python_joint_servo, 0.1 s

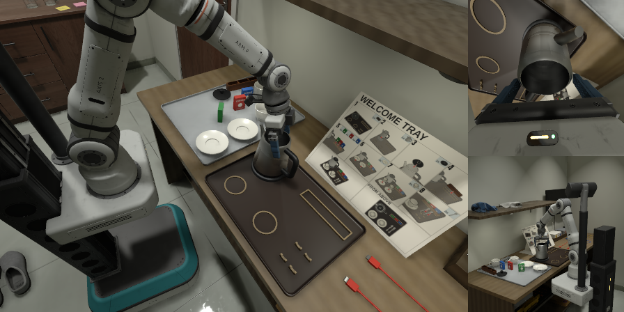R joints 10 20 109 -18 38 49, 580 -138 148, 21 -23 -95, 73 69 -1, 110. Torso joints 411. Base. Camera 200 -547 682, 30 58 -76, 91 -40 6
arm.servo_j([0.181, 0.343, 1.910, -0.311, 0.660, 0.858])
arm.gripper.move(0.110)
torso.move(0.411)
base.move(0.000, 0.000, 0.000)

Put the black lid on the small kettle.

arm.servo_j([0.180, 0.330, 1.910, -0.306, 0.673, 0.853])
